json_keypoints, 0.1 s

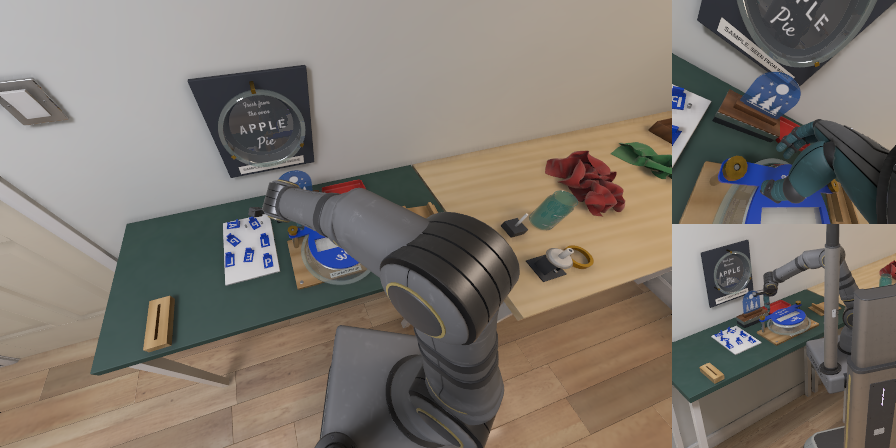R 408 306 934, 0 0 -100, 100 -10 0, 40, tips 12 13 104, 20 65 105, 5 65 105. Base. Camera 12 170 1460, 59 8 -80, 13 -99 0
{"arm": {"points": [407.7, 305.7, 1053.7, 378.6, 308.7, 933.5, 438.0, 302.8, 933.8], "thumb": [12.3, 12.8, 104.2], "index": [20.2, 65.1, 105.3], "middle": [5.4, 65.2, 105.0]}, "base": [0.0, 0.0, 0.000]}

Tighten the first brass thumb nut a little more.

{"arm": {"points": [392.8, 338.2, 1046.1, 363.7, 334.9, 926.0, 423.1, 341.5, 926.3], "thumb": [11.8, 12.5, 104.2], "middle": [5.4, 65.3, 104.9]}, "base": [0.0, -0.1, 0.000]}
